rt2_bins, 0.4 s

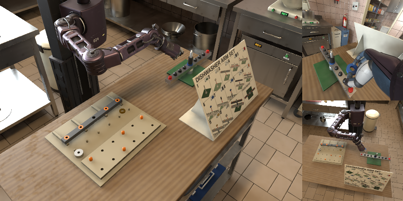R 531 63 192, -13 48 -87, 95 30 3, 15, tips 15 19 91, 14 57 92, 5 37 54, -9 36 48, -18 34 44. Base. Camera 987 -953 913, -36 64 -68, 86 51 1

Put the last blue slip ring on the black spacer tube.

0 146 202 126 128 128 128 254 128 128 128 128 128 128 128 128 127 128 128 127 128 128 128 128 128 128
